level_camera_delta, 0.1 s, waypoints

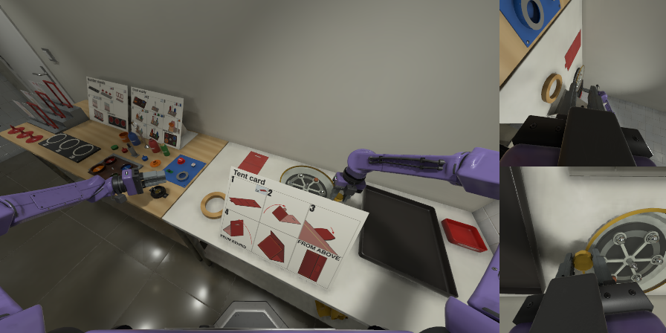R 370 586 391, 0 100 1, -97 0 24, 37. L -353 512 438, 86 23 45, 21 -97 11, 24. Base. Head 0 46. Camera 671, 0 72 70, 100 0 0

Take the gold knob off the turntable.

R537537464499500500465 L500500500500500500500 B500500500 E499499
